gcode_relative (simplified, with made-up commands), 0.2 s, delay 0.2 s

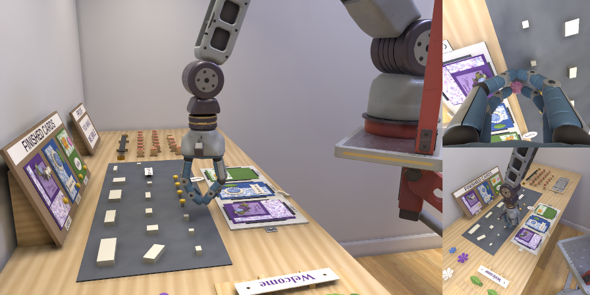R 579 366 45, 0 0 -100, 87 49 0, 0, tips 18 -6 146, 18 7 146, -18 16 147, -18 -15 147. Base. Camera 142 1018 351, 50 -83 -24, -86 -52 0

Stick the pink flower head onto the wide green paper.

G91 G1 X19.6 Y-47.5 Z-1.1 A-0.1 B0.6 C10.0 S0.0
